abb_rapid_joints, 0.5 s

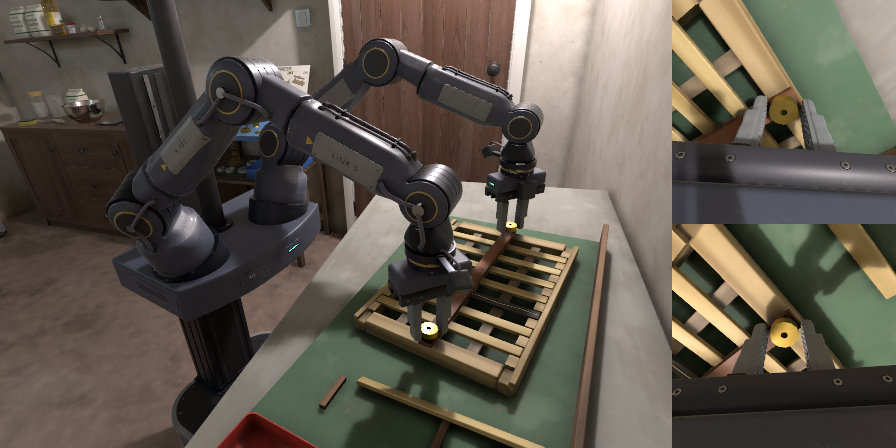R joints -28 60 -33 62 9 65 43, 606 -99 61, 1 0 -100, -61 -79 -1, 34. L joints -2 53 -17 57 -6 68 -45, 622 290 61, 0 0 -100, 63 78 0, 34. Torso joints 458. Base. Camera 804 -559 506, -55 70 -46, 81 58 -9
T_ROB_R: MoveAbsJ [-28.2,60.2,-32.7,62.4,9.2,65.1,43.0], vmax, fine, tool0;
T_ROB_R: g_MoveTo 33.7;
T_ROB_L: MoveAbsJ [-2.2,53.3,-17.4,57.1,-6.3,67.9,-44.7], vmax, fine, tool0;
T_ROB_L: g_MoveTo 33.6;
Set_torso [458.1];
Set_base [0.0,0.0,0.0];

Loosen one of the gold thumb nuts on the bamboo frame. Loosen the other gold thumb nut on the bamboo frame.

T_ROB_R: MoveAbsJ [-33.8,64.2,-46.4,62.7,22.9,66.7,105.3], vmax, fine, tool0;
T_ROB_L: MoveAbsJ [3.8,52.8,-4.4,56.6,-17.5,69.5,-108.8], vmax, fine, tool0;
Set_torso [459.1];
Set_base [0.0,0.2,0.0];
